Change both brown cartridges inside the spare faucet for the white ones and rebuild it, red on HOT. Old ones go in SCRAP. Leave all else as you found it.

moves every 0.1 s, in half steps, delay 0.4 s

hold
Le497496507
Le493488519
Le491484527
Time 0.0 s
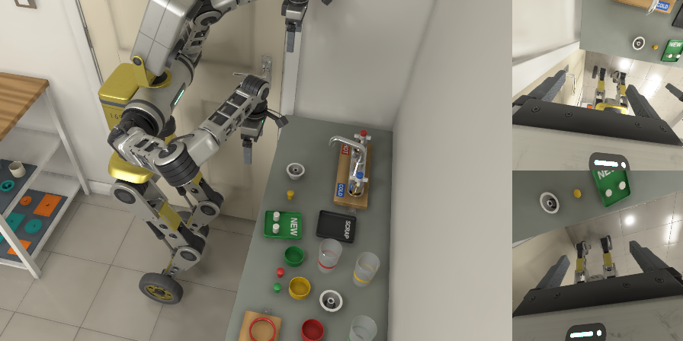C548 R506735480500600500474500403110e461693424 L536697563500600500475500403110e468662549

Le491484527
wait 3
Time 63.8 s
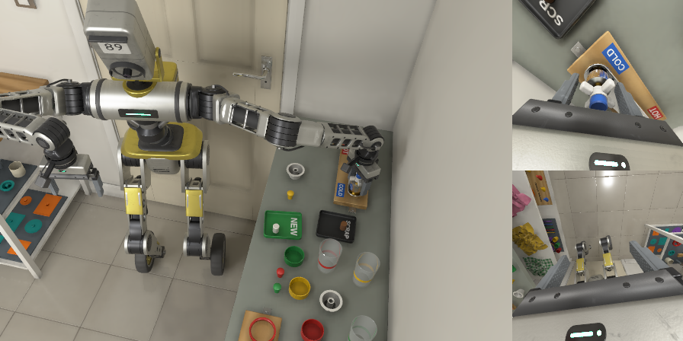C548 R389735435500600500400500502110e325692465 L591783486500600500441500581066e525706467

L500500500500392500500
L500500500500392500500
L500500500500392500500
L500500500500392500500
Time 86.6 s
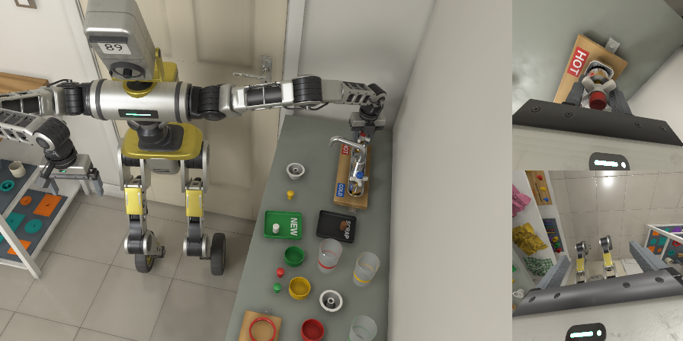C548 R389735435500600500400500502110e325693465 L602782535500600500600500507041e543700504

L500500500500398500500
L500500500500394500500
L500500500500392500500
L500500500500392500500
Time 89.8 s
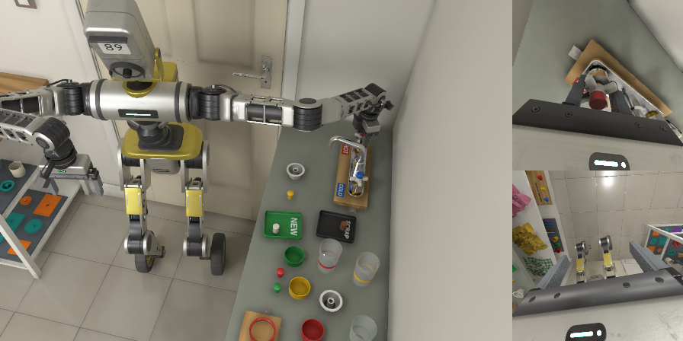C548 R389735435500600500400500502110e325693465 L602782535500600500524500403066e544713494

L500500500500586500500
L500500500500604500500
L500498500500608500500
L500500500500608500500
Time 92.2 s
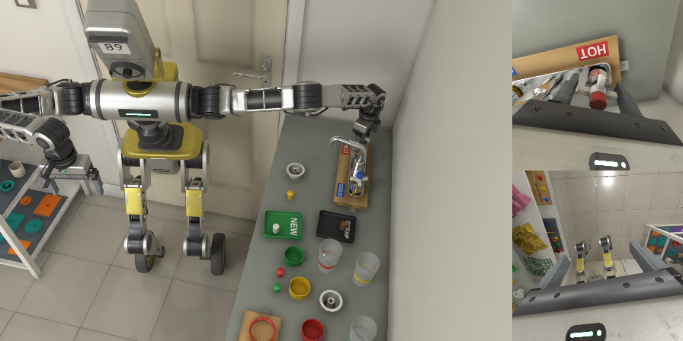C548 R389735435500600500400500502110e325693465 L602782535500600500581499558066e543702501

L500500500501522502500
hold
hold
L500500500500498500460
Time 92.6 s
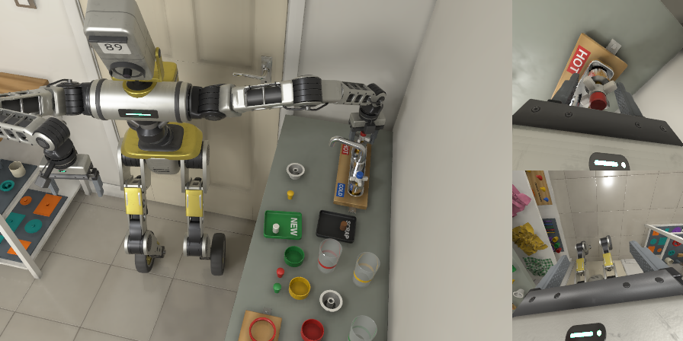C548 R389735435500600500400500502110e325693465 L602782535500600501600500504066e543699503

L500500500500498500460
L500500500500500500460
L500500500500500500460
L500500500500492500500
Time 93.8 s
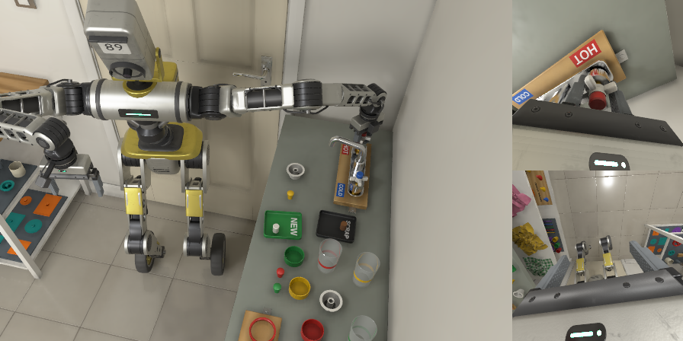C548 R389735435500600500400500502110e325693465 L602782535500600500563500578041e543702501

L500500500500394500500
L499500498500394500500
L499502498500392500500
L499502498500392500500
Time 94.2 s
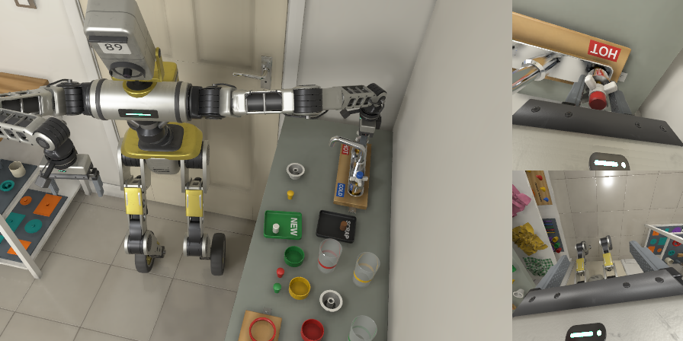C548 R389735435500600500400500502110e325693465 L602782535500600500496500600041e543705499

L499502498500392500500
L499502498500392500500
L499502498500392500500
L499502498500392500500
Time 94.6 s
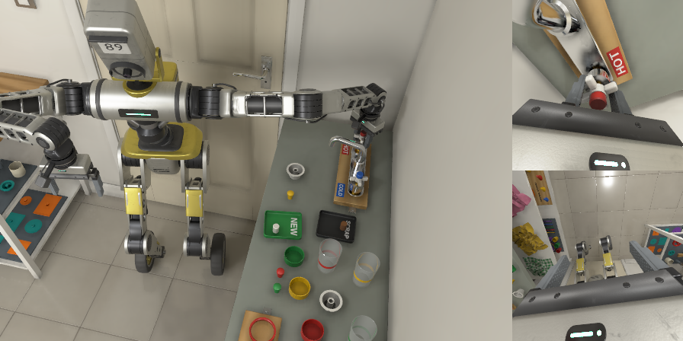C548 R389735435500600500400500502110e325693465 L602782535500600500419500558041e544707497

L499502498500392500500
L499502498500392500500
L501502497500392500500
L501502497500392500500
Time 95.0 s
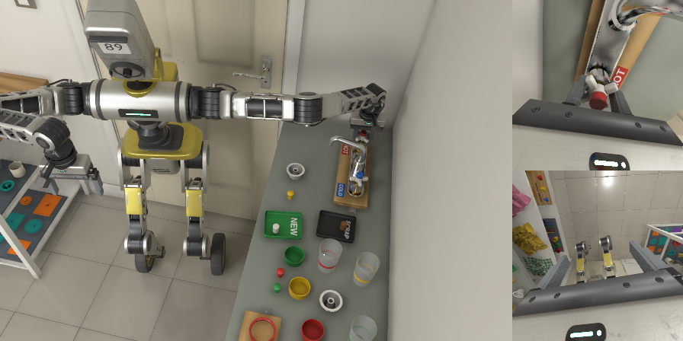C548 R389735435500600500400500502110e325693465 L602782535500600500400500490041e544710496

L502502499500392500500
L502502499500392500500
L502502499500392500500
L502502499500400500500
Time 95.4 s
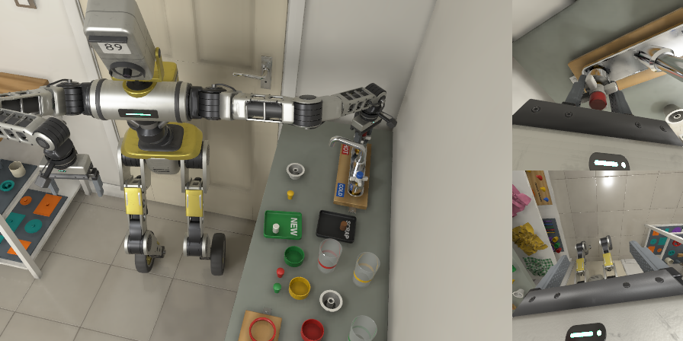C548 R389735435500600500400500502110e325693465 L602782535500600500439500421041e544712495

L502502499500438500500
L502502499500478500500
hold
hold
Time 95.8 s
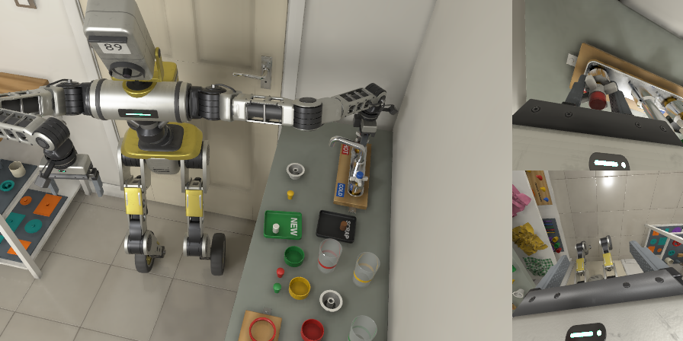C548 R389735435500600500400500502110e325693465 L601782535500600500514500401041e544713494

L502502499500502500525
hold
hold
hold
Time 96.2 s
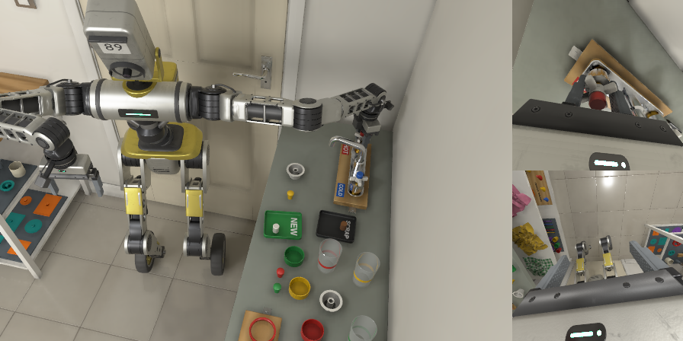C548 R389735435500600500400500502110e325693465 L601782535500600500524500403046e544713494

L498500501502508499500
L498500501502544499500
L500500500500586500500
L501500502498604501500
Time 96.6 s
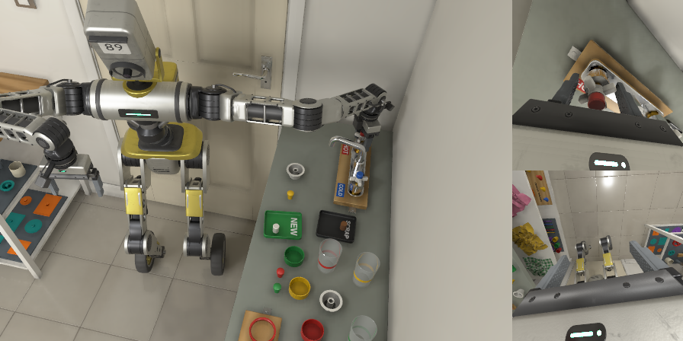C548 R389735435500600500400500502110e325693465 L602782535500600500523500403066e544713494

L501500502500608500500
L500500500500608500500
L499500498500608500500
L500500500500608500500
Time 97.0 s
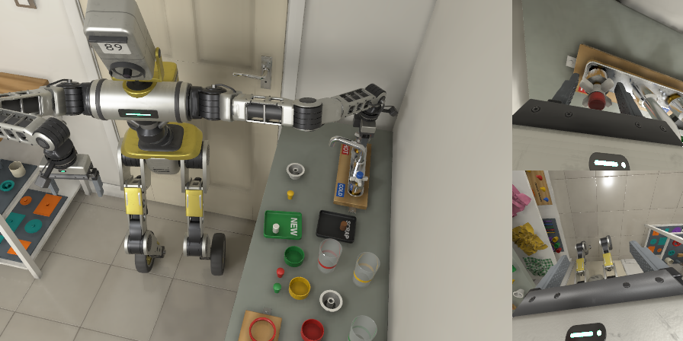C548 R389735435500600500400500502110e325693465 L602782535500600500461500408066e544712494

L500500500500608500500
L500500500500608500500
L500500500502608499500e499484506
L500500500502608499500
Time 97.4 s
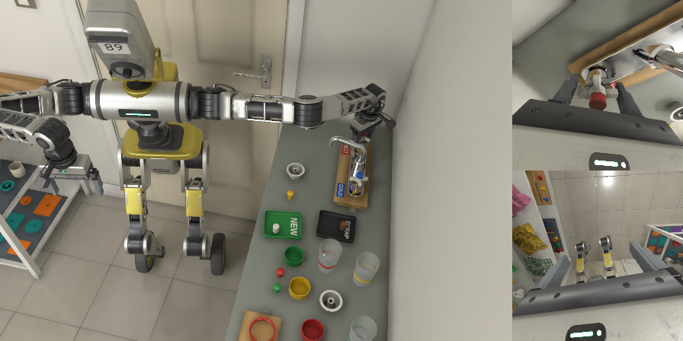C548 R389735435500600500400500502110e325693465 L602782535500600500410500457066e544711495

L500500500500606500500
L500500500500606500500
L500500500500608500500
L500500500500608500500
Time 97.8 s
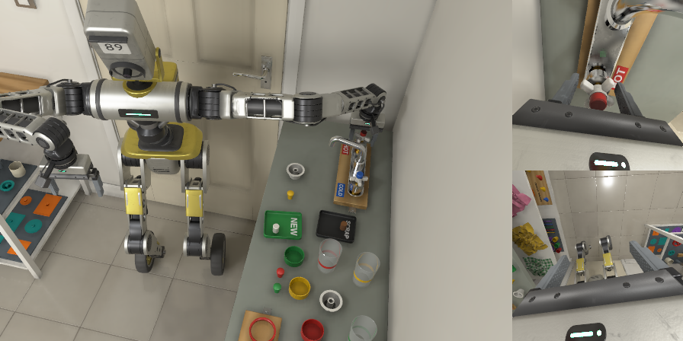C548 R389735435500600500400500502110e325693465 L602782535500600500407500536066e543708496

L500500500500608500500
L500500500500608500500
L500500500500608500500
L500498500500608500500
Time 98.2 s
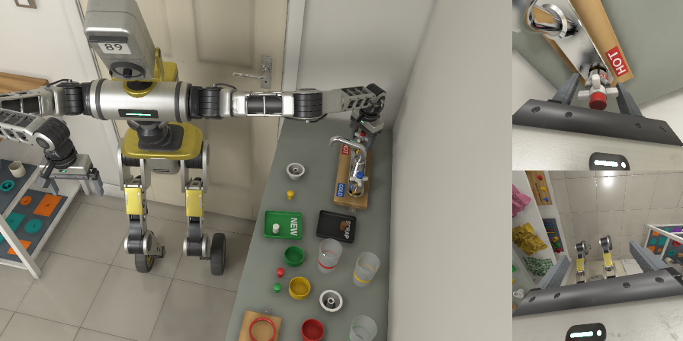C548 R389735435500600500400500502110e325693465 L602782535500600500472500596066e543706498

L500498500500608500500
L500500500500608500500
L500500500500608500500
L500500500500608500500
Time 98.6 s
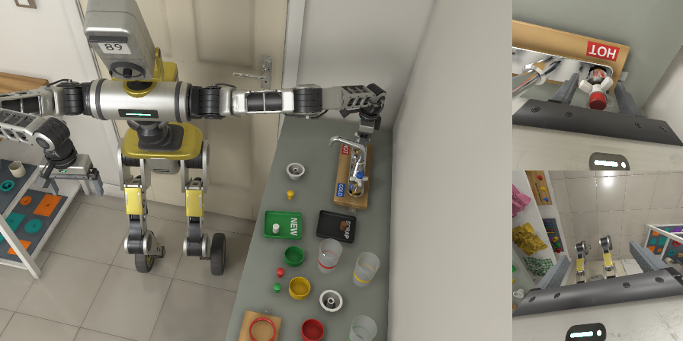C548 R389735435500600500400500502110e325693465 L602782535500600500552500586066e543703500

L500500500500600500500
L500500500500562500500
hold
hold
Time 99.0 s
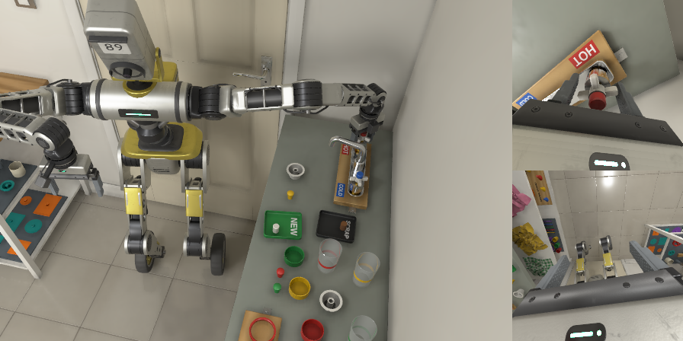C548 R389735435500600500400500502110e325693465 L602782535500600500598500521066e543701502

hold
L500502500500500500460
L500502500500500500460
L500500500500500500460
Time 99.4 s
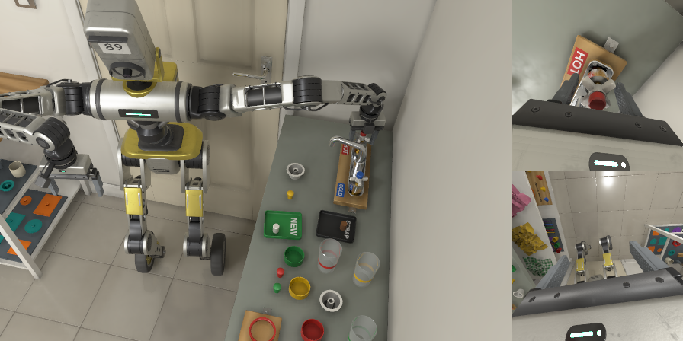C548 R389735435500600500400500502110e325693465 L602782535500600500600500503066e543700503

L500500500500500500460
hold
hold
L500496500
L500492500
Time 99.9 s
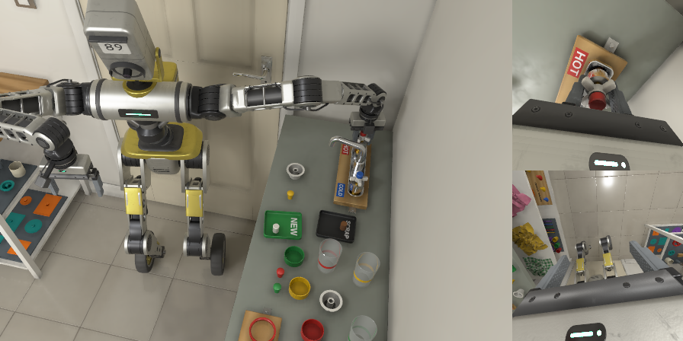C548 R389735435500600500400500502110e325693465 L602782535500600500600500503041e543700503

L500490500500476500500
L500490500500432500500
L500490500502402499500
L500490500502394499500
L500490500500392500500
L500490500500392500500
L500490500502392499500
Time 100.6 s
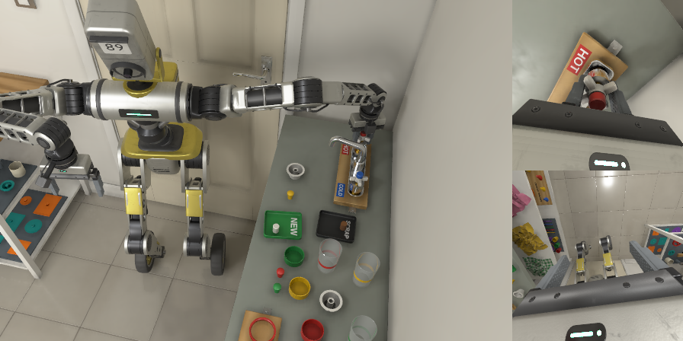C548 R389735435500600500400500502110e325693465 L602782535500600500593500536041e543701501

L500490500502392499500
L500490500500392500500
L500490500502392499500
L499490498502392499500
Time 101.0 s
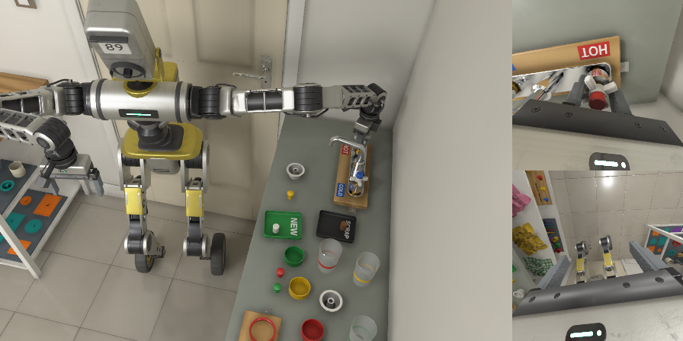C548 R390735435500600500400500502110e325692465 L602782535500600500527500596040e543704499

L499492498500392500500
L499492498500392500500
L500492500502392499500
L500492500500392500500
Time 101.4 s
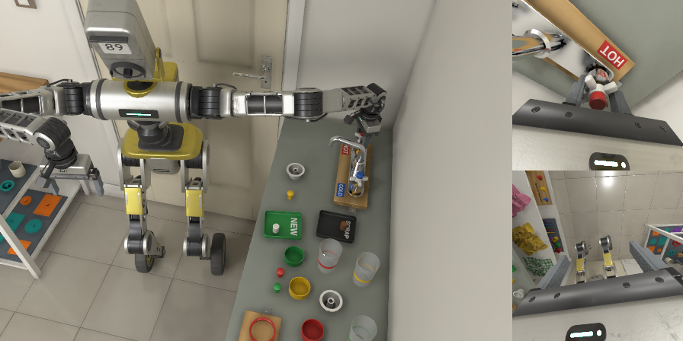C548 R390735435500600500400500502110e325692465 L602782535500600500457500590040e543707497

L499492498500392500500
L499492498500392500500
L499492498500392500500
L499492498500392500500
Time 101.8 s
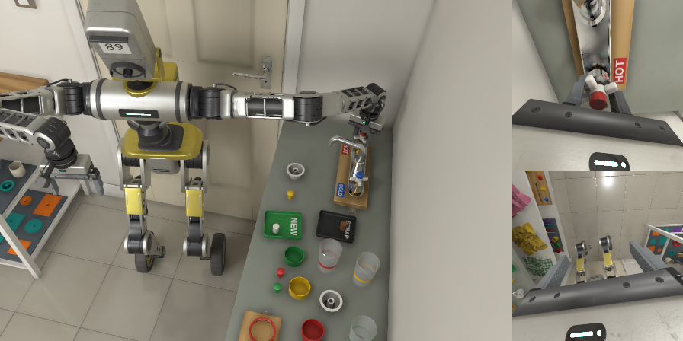C548 R389735435500600500400500502110e325693465 L602782535500600500405500531040e544709496

L500492500500392500500
L500492500500392500500
L500492500500392500500
L502492499500392500500
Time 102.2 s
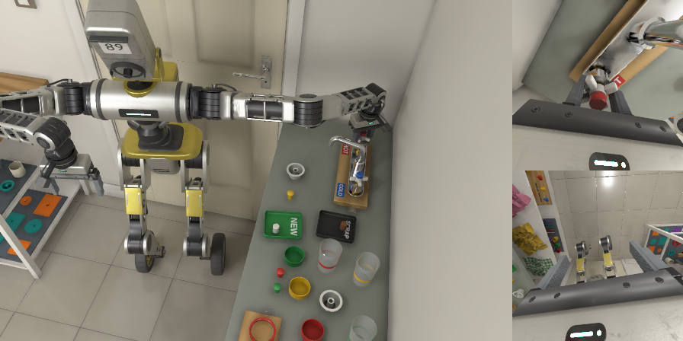C548 R389735435500600500400500502110e325693465 L602782535500600500418500443040e544711495

L502492499500392500500
L500492500500416500500
L500494500500460500500
hold
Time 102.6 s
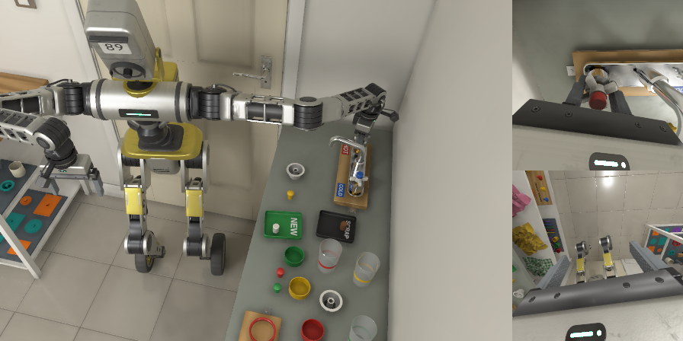C548 R389735435500600500400500502110e325693465 L602782535500600500476500403040e544713494

hold
hold
hold
hold
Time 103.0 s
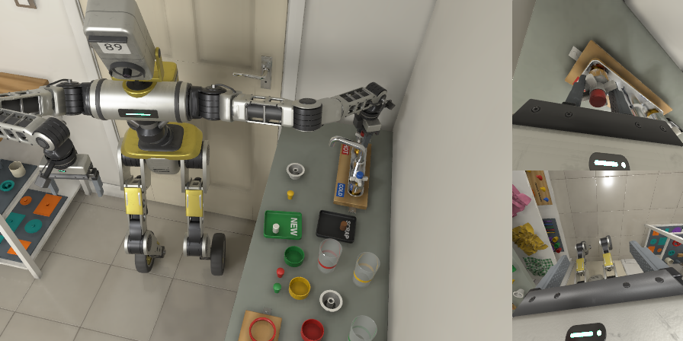C548 R389735435500600500400500502110e325692465 L602781535500600500524500403040e544713494

L498500501
hold
hold
hold
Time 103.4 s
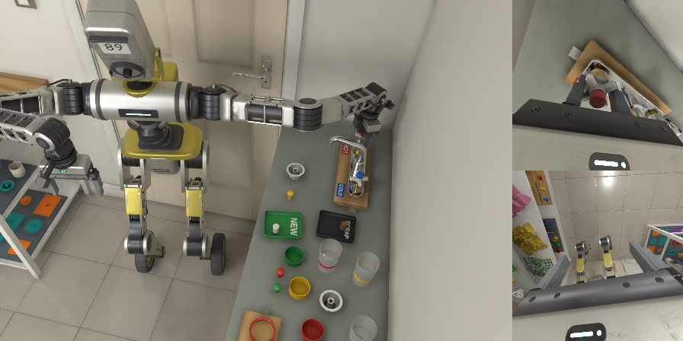C548 R389735435500600500400500502110e325693465 L602781535500600500523500403040e544713494

L500480500
L498462501
L489458502
L477466505
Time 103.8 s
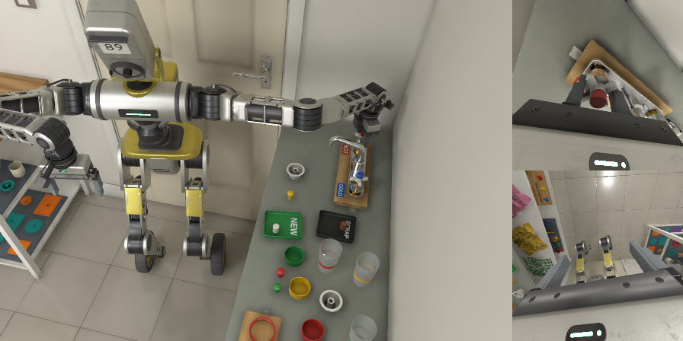C548 R389735435500600500400500502110e325693465 L602781535500600500523500403040e544713494

L453492509
L430520514
L418540517
L418552520
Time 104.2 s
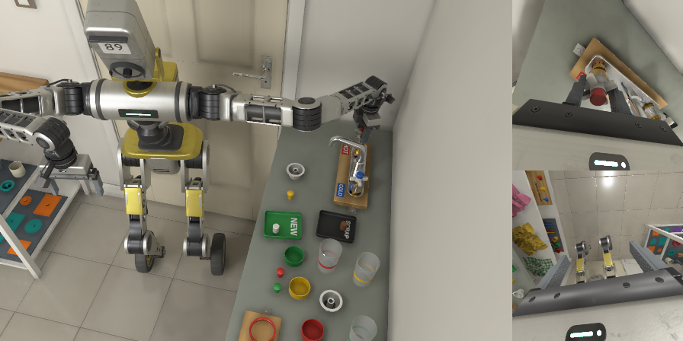C548 R389735435500600500400500502110e325693465 L599773536500600500523500403040e542711491

L430558516
L447560510
L471548507
L490532504
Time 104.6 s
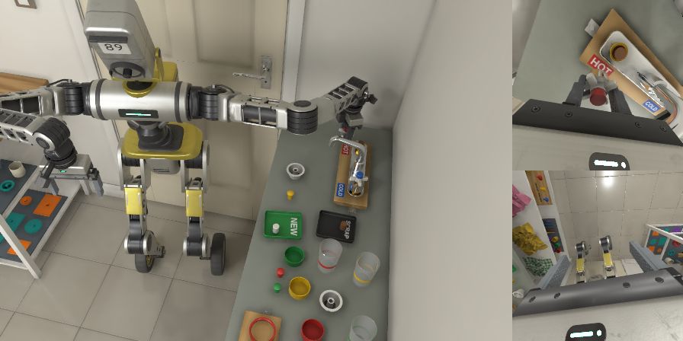C548 R389735435500600500400500502110e325693465 L582781539500600500523500403040e539708484

L498522501
L500518500
hold
L502502499
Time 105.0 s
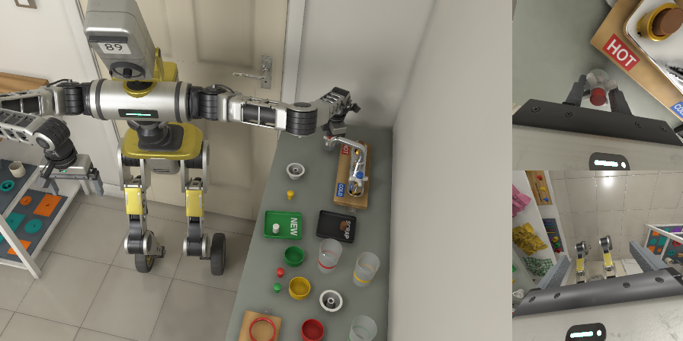C548 R389735435500600500400500502110e325693465 L575792541500600500523500403040e539709485

hold
hold
L500502500500498500517
hold
L500502500500500500500
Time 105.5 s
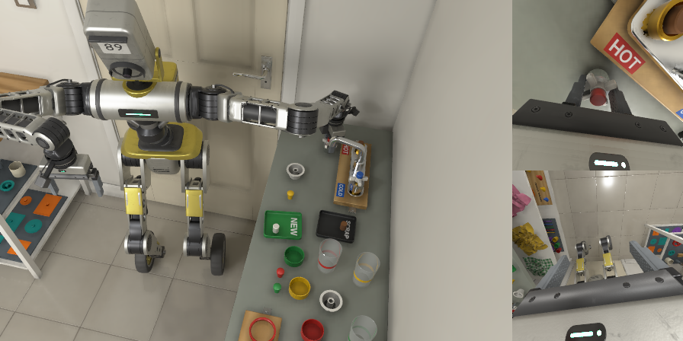C548 R389735435500600500400500502110e325693465 L575794541500600500523500403040e539710485

hold
L500486500
L500464500
L500442500
L500428500
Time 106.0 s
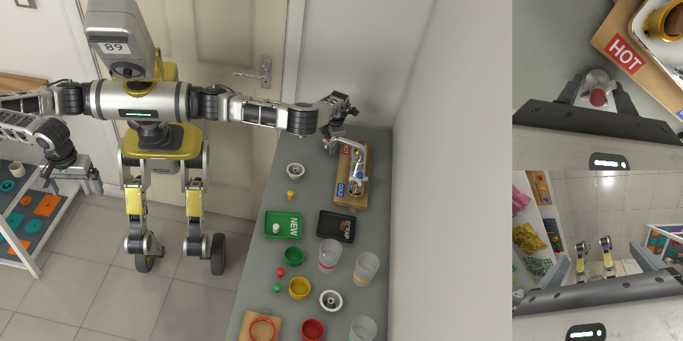C548 R389735435500600500400500502110e325693465 L575794541500600500524500403057e539710485

L514430496
L537446491
L563466488500500500476
L586484483
